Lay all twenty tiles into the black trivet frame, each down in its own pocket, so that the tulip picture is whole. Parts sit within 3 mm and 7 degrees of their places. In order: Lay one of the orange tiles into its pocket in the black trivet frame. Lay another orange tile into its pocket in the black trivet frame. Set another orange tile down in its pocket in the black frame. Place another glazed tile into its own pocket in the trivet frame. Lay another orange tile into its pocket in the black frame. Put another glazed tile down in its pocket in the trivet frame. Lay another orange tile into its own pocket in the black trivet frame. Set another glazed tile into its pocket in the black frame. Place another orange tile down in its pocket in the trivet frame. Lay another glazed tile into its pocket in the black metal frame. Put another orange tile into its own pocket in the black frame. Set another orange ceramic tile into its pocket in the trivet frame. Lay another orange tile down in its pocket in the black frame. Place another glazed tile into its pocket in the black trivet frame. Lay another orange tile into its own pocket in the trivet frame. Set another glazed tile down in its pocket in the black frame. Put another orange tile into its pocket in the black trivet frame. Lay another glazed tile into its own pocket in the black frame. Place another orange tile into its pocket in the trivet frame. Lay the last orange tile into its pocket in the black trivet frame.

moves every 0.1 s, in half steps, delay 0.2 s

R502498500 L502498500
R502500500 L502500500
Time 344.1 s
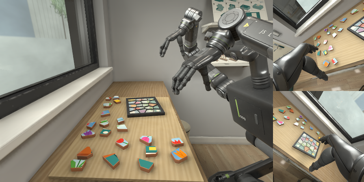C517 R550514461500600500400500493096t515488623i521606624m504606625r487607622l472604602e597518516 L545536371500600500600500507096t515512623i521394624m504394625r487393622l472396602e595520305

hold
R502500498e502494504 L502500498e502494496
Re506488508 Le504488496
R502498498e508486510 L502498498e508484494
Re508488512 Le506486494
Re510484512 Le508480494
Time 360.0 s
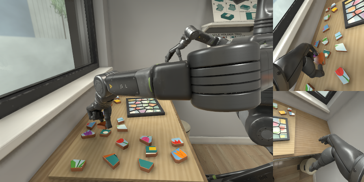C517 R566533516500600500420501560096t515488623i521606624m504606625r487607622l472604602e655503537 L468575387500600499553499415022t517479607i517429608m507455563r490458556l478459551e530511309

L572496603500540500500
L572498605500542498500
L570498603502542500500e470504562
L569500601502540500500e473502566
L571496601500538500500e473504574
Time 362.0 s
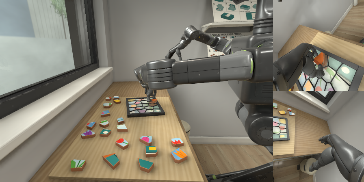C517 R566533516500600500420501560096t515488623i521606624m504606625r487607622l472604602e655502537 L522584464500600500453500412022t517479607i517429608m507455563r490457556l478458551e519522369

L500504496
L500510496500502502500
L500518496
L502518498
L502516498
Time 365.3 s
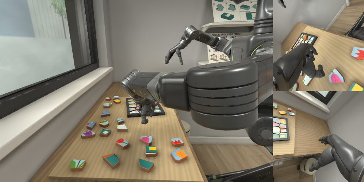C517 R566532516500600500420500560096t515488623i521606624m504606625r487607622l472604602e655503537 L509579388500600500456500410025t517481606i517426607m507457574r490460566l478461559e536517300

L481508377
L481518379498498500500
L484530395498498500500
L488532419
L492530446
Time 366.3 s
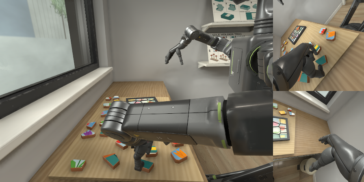C517 R566532516500600500420500560096t515488623i521606624m504606625r487607622l472604602e655503537 L503587345500600500458501409025t517481606i517426607m507457574r490460566l478461559e551517286

hold
L500498502500498500500
L498498502
hold
hold
hold
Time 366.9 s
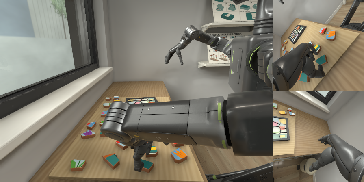C517 R566532516500600500420500560096t515488623i521606624m504606625r487607622l472604602e655503537 L502587345500600500459500409025t517481606i517426607m507457574r490460566l478461559e551517286

L502510502t500498500i500501500
L504520502t499498500i500503499m500500499r500500499
L504524502t500499500i500502500m500499500r500499500
L502518500
L500510500t500498500i500502500m500500499r500500499l501500499
Lt500499500i500500501m500500501r500501500l501500500
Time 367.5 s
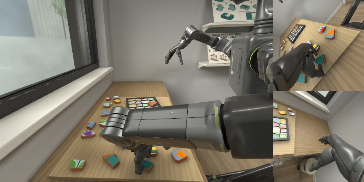C517 R566532516500600500420500560096t515488623i521606624m504606625r487607622l472604602e655503537 L503592346500600500459500409022t517479606i517428607m507456574r490460566l478461559e550518287

Lt500498500i500503500m500501500r500500499
Li500500501m500500501r500500501
Lt500498500i500503500
Lt501496500i501505500
hold
Lt501496500i501505500
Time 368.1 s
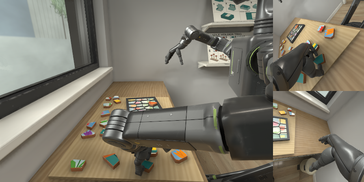C517 R566532516500600500420500560096t515488623i521606624m504606625r487607622l472604602e655503537 L503592346500600500459500409017t517476606i517431608m507456574r490460566l479461559e550519287

Lt500501500i500501500
Lt500499499i500503498m500500499r500500499l500500499
L500498500t500497498i501505497m500500497r500500497l500500497
L500488500i501504498
L500472502t500495499i501505499m500500497r500500497
L503448510498502500500m500500497r500500497l501499498e504480496
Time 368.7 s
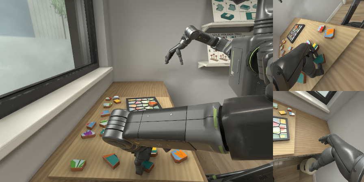C517 R566532516500600500420500560096t515488623i521606624m504606625r487607622l472604602e655503537 L503591345500600500459500409015t518475606i518433608m507456572r490460564l479460557e550518287

L504432522498506500500m500500497l501499498e500484500
L510430553500514500500i501506497m500500497r500500497l500499498e485490511
L518446583500522500500e462494529
L522464611500530500500t500496498m500500497r500500497l500500498
L525486619500534500500
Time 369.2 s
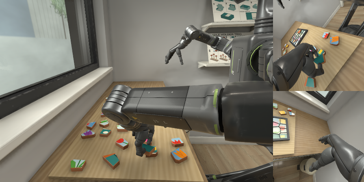C517 R566532516500600500420500560096t515488623i521606624m504606625r487607622l472604602e655502537 L505577355500600500451500413015t517475607i518434608m507456568r490460560l479459554e548515289

L525498621500534500500m500500497r500499498l500499498
L527500620500534500500
L527498622500534500500e430504591
L527500620500534500500m500499498r499499499l500500499e437502597
L525498621502534500500e441504606
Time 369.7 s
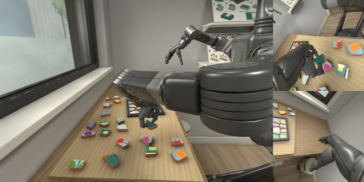C517 R566533516500600500420500560096t515488623i521606624m504606625r487607622l472604602e655503537 L512576386500600499427499432015t517475607i518434608m507456564r491459557l478458552e530517308

L527498620502534500500e448506616
L527498620500534500500i500505498r500498499e457506623
L527498620500534500500e467506629
L527500618502532500500e478506634
L527500618502532500500e490506635
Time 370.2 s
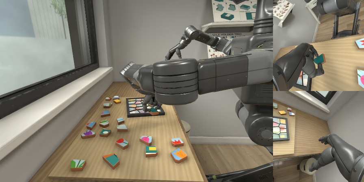C517 R566533516500600500420500560096t515488623i521606624m504606625r487607622l472604602e655503537 L518576417500600499410500457015t517475607i517434608m507455562r490457556l478459551e518519338

L526508616500534500500e502510642
L526516614500534500500e514514645
L523526597500528502500e523516627
L517530575502522502500e527518600
L514528551502516502500e525516574
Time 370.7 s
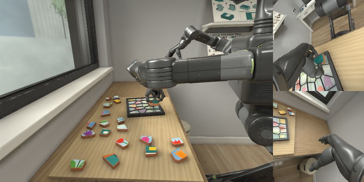C517 R566533517501600500420501560096t515488623i521606624m504606625r487607622l472604602e655503537 L525579446501600499401500484015t517475607i517433608m507455562r490457556l478459551e520521374

L508522533502510500500
L505510516
hold
L500498498
L500498496500500502500
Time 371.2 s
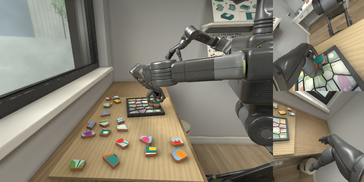C517 R566533516500600500420501560096t515488623i521606624m504606625r487607622l472604602e655502537 L527584455501600499400500492015t517475607i517433608m507455562r490457556l478459551e524524385

hold
hold
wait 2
L502496496
L502496494
hold
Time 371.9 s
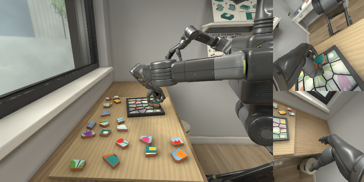C517 R566533517500600500420501560096t515488623i521606624m504606625r487607622l472604602e655502537 L527584455500600499400500492015t517475607i517433608m507455562r490457556l478459551e524524385

hold
hold
L504504498500502500500
L506510498500504500500
L504516498
L502518498t499496497
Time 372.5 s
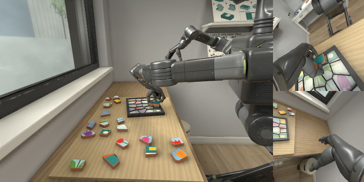C517 R566533517500600500420501560096t515488623i521606624m504606625r487607622l472604602e655502537 L527585454500600499400500493015t517475607i517433608m507455562r490457556l478459551e524525385

L502516498
L502510498
hold
hold
hold
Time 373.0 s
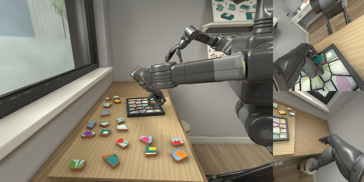C517 R566533517500600500420501560096t515488623i521606624m504606625r487607622l472604602e655502537 L527589454500600499400500493015t517474606i517433608m507455562r490457556l478459551e525527385

Lt500498499i501503499
Lt500500501i500501500
L502496498t500501500i500499500
L502494498t500502500i500498500
L502484498t500503500i500497500
L502472494t499507500i499492499m500501505r500501502l501502502
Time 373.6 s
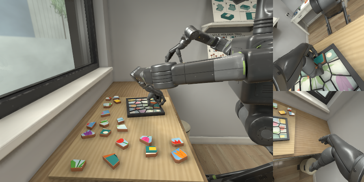C517 R566533517500600500420501560096t515488623i521606624m504606625r487607622l472604602e655502537 L527589454500600499400500494016t517475607i517433608m507455562r490457556l478459551e525527385

L502456474t498509501i498490500m500502507r500502506l501502505
L504448448m500502508r500501504l500501504e474470442
L506460409t500503500i500496500m500500506r500503504l500501503e467472404
L509478379502498498500m500499505r500502504l500500502e471482374
L510492365e482496361
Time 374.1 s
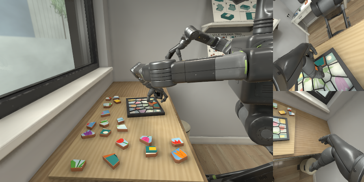C517 R566533517500600500420501560096t515488623i521606624m504606625r487607622l472604602e655503537 L528580448499600499400499494030t515484608i516422608m507458570r490459561l478460555e520521373

L510496361500498498500l501500502e494496362
L512502363r500499502e505496367
L512500363l500500502e516494366
L512500363l500500502e527496370
L510500363500498500500e539494373
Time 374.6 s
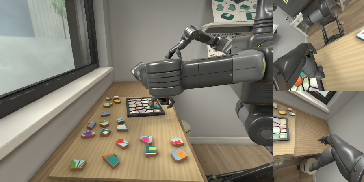C517 R566533516500600500420501560096t515488623i521606624m504606625r487607622l472604602e655503537 L530578414500600500400500492030t516484607i516421608m507456574r490460565l479461558e518520338

L510502361e549492376
L510502361e560490379
L510508363e566494389
L511514369498498498500e573496399
L510524389e565500423
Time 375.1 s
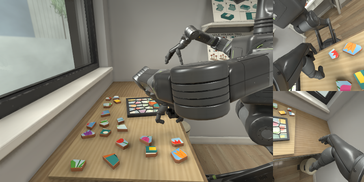C517 R566533516500600500420501560096t515488623i521606624m504606625r487607622l472604602e655503537 L532579379500600501400500491030t516484607i516421608m507456574r490460566l479461559e532518306

L508530409e554498442
L504530438
L501522460
L501512480
hold
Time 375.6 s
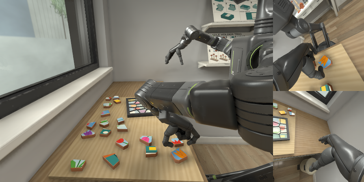C517 R566532516500600500420500560096t515488623i521606624m504606625r487607622l472604602e655503537 L534585355500600500400500490030t516484607i516421608m507456574r490460566l479461559e544518292

hold
hold
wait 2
L498500504
hold
hold
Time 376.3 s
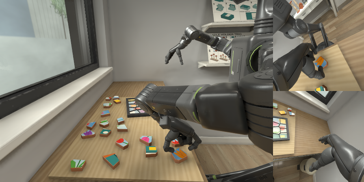C517 R566532516500600500420500560096t515488623i521606624m504606625r487607622l472604602e655503537 L534586354500600500400500490030t516484607i516421608m507456574r490460566l479461559e544518292

hold
L500512498500494502500t499502502i499499502
L498524498500492502500
L498528498500494500500
L500520500
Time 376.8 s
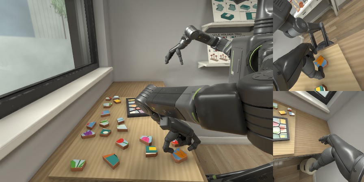C517 R566532516500600500420500560096t515488623i521606624m504606625r487607622l472604602e655503537 L534589354500600500401500487032t515486608i516420610m507456574r490460566l479461559e544518292

L502510500
hold
hold
Lt501497498i501503498
Lt501495498i501505498
Lt501495498
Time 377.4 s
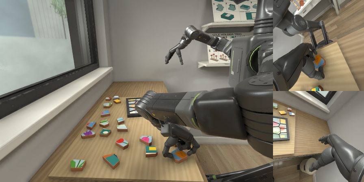C517 R566532516500600500420500560096t515488623i521606624m504606625r487607622l472604602e655503537 L534592354500600500401500486032t515486609i516421609m507456574r490460566l479461559e544519292

Li500503499
Lt500499500
Lt500497500i501505498m500500497r500500498l500500498
L500498500t500496500i501506498r500500497l501500497
L500486500t500495498i501507498m500500497
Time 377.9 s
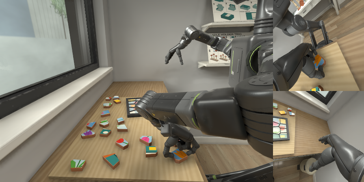C517 R566532516500600500420500560096t515488623i521606624m504606625r487607622l472604602e655503537 L534592354500600500401500486028t516483607i516424608m507456573r490460565l479461559e544519292

L498472502500498500500t500494498m500500497r500500497l501499497
L497448508m500500497r500500497
L491432521500494500500m500500497l500500498
L480430552500486500500m500500497r500500497l500500498
L468442585500476500500
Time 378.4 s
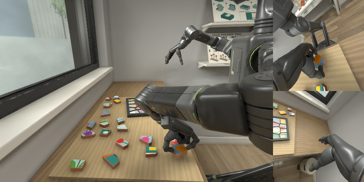C517 R566532516500600500420500560096t515488623i521606624m504606625r487607622l472604602e655503537 L533583356500600500401500484028t517483608i516424608m507456568r490460561l479460555e544517292

L458466607500470500500m500500497r500499497l500499498e440494562
L454486616500468500500e439498571
L452496620502466500500e443502574
L454500620502466500500m500499498r499499499l500499499e446506582
L454498618502466500500e452506584
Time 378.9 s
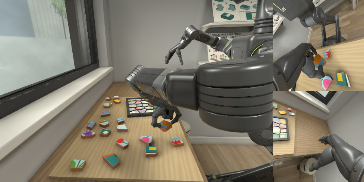C517 R566533516500600500420501560096t515488623i521606624m504606625r487607622l472604602e655503537 L523575382500600500408500460028t517483608i516424608m507456565r490459557l479459552e531516307

L454498620500466502500e456504587
L454498620502466502500t499495498r500499499l500500499e464504585
L454500620502466502500e468502588
L452500618502466502500
L452498618500466502500
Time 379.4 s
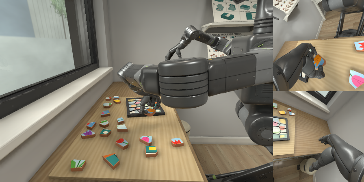C517 R566533516500600500420500560096t515488623i521606624m504606625r487607622l472604602e655502537 L512575413501600500424501435029t517483607i516424608m507455563r490458556l478459551e520517330

L452498618502466502500
L454500618502466502500e491500599
L454508614502468502500e497500604
L456516611500468502500
L461526597500472502500
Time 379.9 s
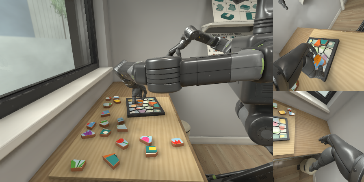C517 R566533517500600500420501560096t515488623i521606624m504606625r487607622l472604602e655502537 L500575443501600500446501416029t516483607i516424608m507455563r490458556l478459551e517518356

L469532576500478504500
L478530550502484504500
L484524531502488502500
L491514513
hold
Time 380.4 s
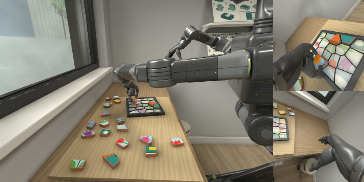C517 R566533517500600500420501560096t515488623i521606624m504606625r487607622l472604602e655502537 L493582462501600500462500407029t516483607i516424608m507455563r490458556l478459551e520522375

hold
L500498498500500502500
hold
L502504496500498502500
L504510494500496502500
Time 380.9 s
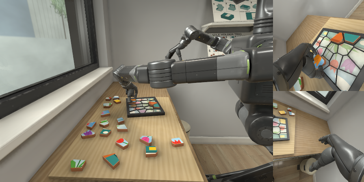C517 R566533516500600500420501560096t515488623i521606624m504606625r487607622l472604602e655502537 L493583462500600500463500407029t516483607i516424608m507455563r490458556l478459551e521523376

L504518494
L502520496500498500500
L502518498
L502512498
L502506498
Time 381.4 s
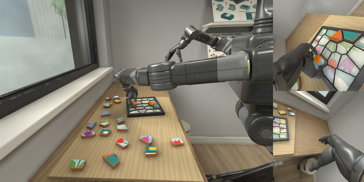C517 R566533516500600500420501560096t515488623i521606624m504606625r487607622l472604602e655502537 L493588462499600500465500406029t516483607i516424608m507455563r490458556l478459551e521525375

hold
hold
hold
hold
hold
L502496496
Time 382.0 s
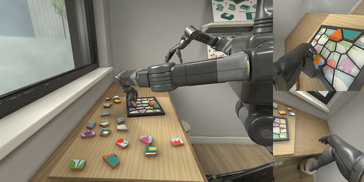C517 R566533517500600500420501560096t515488623i521606624m504606625r487607622l472604602e655502537 L493589462499600500465500406028t516483607i516423608m507455563r490458556l478459551e521526376

hold
L502496496
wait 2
L500496496t499498499i500504499
L500494496t500501500i500501500
Li500499500
L502492496t500502501i500498500
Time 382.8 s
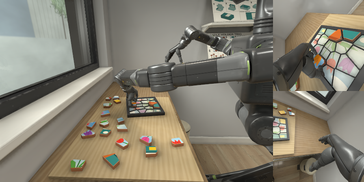C517 R566533517500600500420501560096t515488623i521606624m504606625r487607622l472604602e655502537 L493589462499600500465500406028t516483607i516423608m507455563r490458556l478459551e521526375

L502486498t500502501i500497501
L502476494i500498501m500501502r500501502l500501501
L500462478500504500500m500501506r500501504l500501503e491474481
L497452454500506500500i500501500m500502507e485468457
L492460422500510500500m500501507r500501506l501501506e483476431
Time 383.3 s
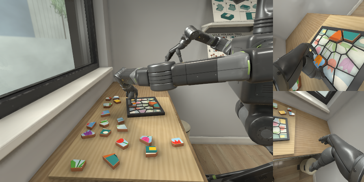C517 R566533517500600500420501560096t515488623i521606624m504606625r487607622l472604602e655502537 L493585461499600500465500406032t516485608i516420609m507456564r490458557l478459551e520523373

L490478394500514498500m500500505r500501505l501500504e486490413
L487490381500518498500m500499504r500501505e493498408
L487496379500518498500r500500502l500500502e500500410
L489498378500518498500r500500502e504502415
L489500376500518498500e508502417
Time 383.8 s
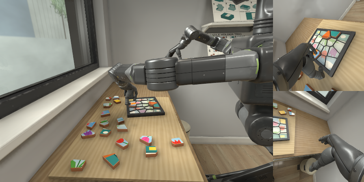C517 R566532516500600500420500560096t515488623i521606624m504606625r487607622l472604602e655502537 L490578438499600500454500411031t516485608i516421609m507457573r490460565l479460557e517520351

L489498376500516500500e510500421
L489500378500516500500l501501501e515498425
L487498381500518500500
L487500381498518498500
L489508380498516498500
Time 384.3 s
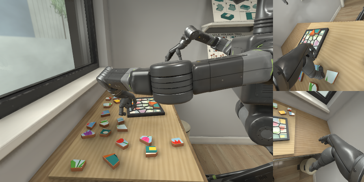C517 R566533516500600500420501560096t515488623i521606624m504606625r487607622l472604602e655503537 L487579407499600501441500419031t516485608i516421609m507456574r490460566l479461559e520520331

L490518382498516498500e520502450
L491526400500514500500e514504465
L492528422500512500500
L496528446
L497522464498504500500
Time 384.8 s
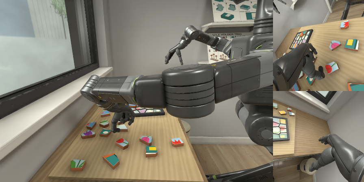C517 R566533516500600500420501560096t515488623i521606624m504606625r487607622l472604602e655503537 L484583379500600501431500428031t516485608i516421609m507456574r490460566l479461560e524521319

L499512482
L500502494500502500500
hold
hold
L502498500
